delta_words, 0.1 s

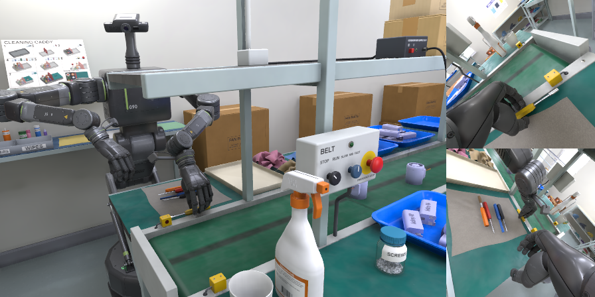R -361 358 982, 0 100 0, 91 0 -41, 40, tips 15 20 124, 21 74 125, 4 74 125, -12 75 122, -28 77 109. L -114 445 892, 4 100 -6, -49 7 87, 22, tips 15 -27 124, 21 -64 125, 4 -63 125, -13 -60 121, -28 -64 109. Base. Camera 461, -1 27 96, 100 5 0

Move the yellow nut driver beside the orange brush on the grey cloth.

R right 0 open 1t500499500i500500500m500500500r500500500 L right 1 down 1 tipaway 0 close 18t500496500i500504500m500504500r500505500l500506500 B500500500
